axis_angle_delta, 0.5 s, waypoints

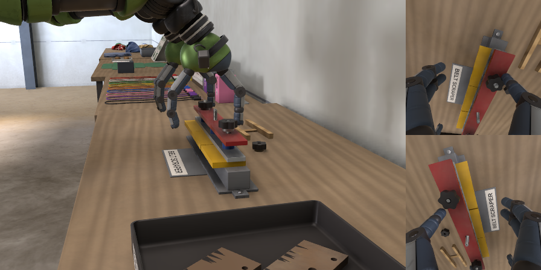R 446 -125 109, 0 0 -100, -99 13 0, 100, tips 0 -60 145, 12 58 147, -12 58 147. L 436 74 103, 0 0 -100, 99 17 0, 102, tips 0 61 146, 12 -57 146, -12 -58 147. Base. Camera 305 -894 280, 17 95 -25, 98 -17 -1

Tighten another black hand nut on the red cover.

right position: -0.8 -2.9 0.0; rotation: 0.99 0.17 0.00 0.2; gripper: 10.1; thumb: 0.0 0.0 0.0; index: 0.0 0.0 0.0; middle: 0.0 0.0 0.0
left position: 1.8 -4.6 0.1; rotation: 0.01 0.00 1.00 9.0; gripper: 10.2; thumb: 0.0 -0.1 0.0; middle: 0.0 0.1 0.0
base: 0.0 -0.1 -0.2
